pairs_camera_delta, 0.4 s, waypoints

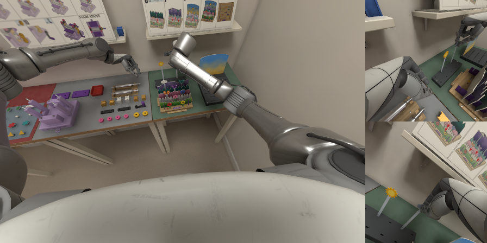R -37 -385 745, -6 23 97, -19 -96 22, 0, tips 18 45 133, 18 56 135, 7 47 73, -11 44 65. L -270 -288 727, 49 60 63, -23 79 -57, 4, tips 16 -36 134, 17 -65 136, 7 -47 80, -11 -44 71. Base. Camera 620, 0 -50 -86

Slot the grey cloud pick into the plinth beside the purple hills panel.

R: position x=+1 y=-9 z=-20 thumb thumb_x=+5 thumb_y=+39 thumb_z=-23 index index_x=+9 index_y=-41 index_z=-28 middle middle_x=+0 middle_y=+0 middle_z=-4 ring ring_x=+0 ring_y=+2 ring_z=-4 | L: position x=+0 y=+0 z=+0 grip=+1 thumb thumb_x=+0 thumb_y=+0 thumb_z=+0 index index_x=+0 index_y=-1 index_z=+0 middle middle_x=+0 middle_y=+1 middle_z=-1 ring ring_x=+0 ring_y=+0 ring_z=+0 | base forward=+0 left=+0 turn_left=+0.0
